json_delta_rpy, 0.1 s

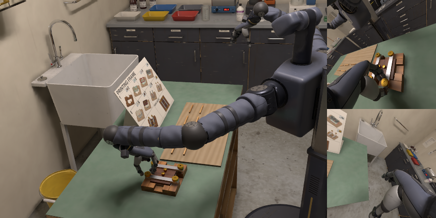R 538 -247 292, 0 0 -100, 100 0 0, 96, tips 15 -12 123, 21 106 124, 4 106 125, -13 107 122, -28 104 102. L 314 619 62, -1 1 -100, 38 93 0, 26, tips 16 -26 125, 24 -68 125, 6 -67 126, -10 -43 56, -22 -42 51. Base. Camera -607 1228 966, 68 -54 -50, -65 -75 -8

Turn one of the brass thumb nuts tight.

{"left": {"position": {"x": -0.8, "y": -0.6, "z": 3.1}, "rotation": {"roll": 0.0, "pitch": 0.0, "yaw": 9.6}, "grip": 0.35, "ring": {"ring_x": 0.0, "ring_y": 1.0, "ring_z": 0.2}, "little": {"little_x": -0.1, "little_y": -1.0, "little_z": -0.8}}}
